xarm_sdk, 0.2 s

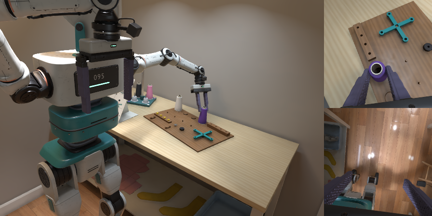R 410 -162 458, 0 0 -100, 0 -100 0, 128. L 220 759 100, 41 -23 -88, -49 -87 0, 41. Base. Camera 892 -543 701, -57 73 -39, 77 64 6
right.set_servo_cartesian([409.5, -162.1, 457.6, -179.9, 0.0, -0.1])
right.set_gripper_position(850)
left.set_servo_cartesian([220.2, 758.8, 100.5, -180.0, -28.0, -29.6])
left.set_gripper_position(269)
base.move(0.0, 0.0, 0.0)

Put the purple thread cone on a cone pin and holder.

right.set_servo_cartesian([409.6, -162.0, 457.6, -179.9, 0.0, -0.1])
left.set_servo_cartesian([220.8, 758.2, 100.4, -180.0, -27.9, -29.5])
left.set_gripper_position(201)
base.move(-0.1, 0.0, 0.0)
